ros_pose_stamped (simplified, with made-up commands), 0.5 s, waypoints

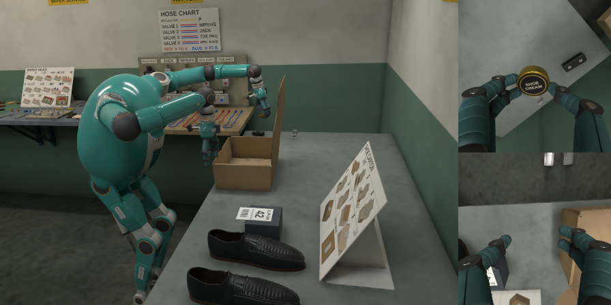R 466 -272 186, -1 0 -100, 0 100 0, 72, tips 0 -45 146, 12 44 147, -12 44 147. L 574 401 164, 17 10 -98, -56 83 -1, 40, tips 0 27 145, 12 -32 146, -12 -27 146. Base. Camera 867 -1546 735, -23 90 -37, 97 23 -6
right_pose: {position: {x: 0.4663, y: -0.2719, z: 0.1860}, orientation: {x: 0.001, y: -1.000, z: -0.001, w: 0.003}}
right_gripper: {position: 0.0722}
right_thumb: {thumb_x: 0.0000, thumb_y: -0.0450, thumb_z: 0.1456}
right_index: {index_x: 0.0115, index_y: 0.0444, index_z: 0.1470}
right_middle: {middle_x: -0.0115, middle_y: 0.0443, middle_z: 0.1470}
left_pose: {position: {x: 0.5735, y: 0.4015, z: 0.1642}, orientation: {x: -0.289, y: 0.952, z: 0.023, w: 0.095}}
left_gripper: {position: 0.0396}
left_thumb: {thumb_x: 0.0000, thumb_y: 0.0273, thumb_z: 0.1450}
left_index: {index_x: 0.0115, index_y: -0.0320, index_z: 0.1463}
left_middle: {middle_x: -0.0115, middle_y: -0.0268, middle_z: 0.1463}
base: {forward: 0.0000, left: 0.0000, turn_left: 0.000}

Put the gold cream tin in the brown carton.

right_pose: {position: {x: 0.4663, y: -0.2720, z: 0.1858}, orientation: {x: 0.001, y: -1.000, z: -0.001, w: 0.004}}
right_thumb: {thumb_x: 0.0000, thumb_y: -0.0455, thumb_z: 0.1456}
right_index: {index_x: 0.0115, index_y: 0.0440, index_z: 0.1470}
right_middle: {middle_x: -0.0115, middle_y: 0.0445, middle_z: 0.1470}
left_pose: {position: {x: 0.5551, y: 0.2402, z: 0.1695}, orientation: {x: -0.529, y: 0.844, z: 0.053, w: 0.074}}
left_gripper: {position: 0.0248}
left_thumb: {thumb_x: 0.0000, thumb_y: 0.0112, thumb_z: 0.1400}
left_index: {index_x: 0.0115, index_y: -0.0195, index_z: 0.1434}
left_middle: {middle_x: -0.0115, middle_y: -0.0135, middle_z: 0.1426}
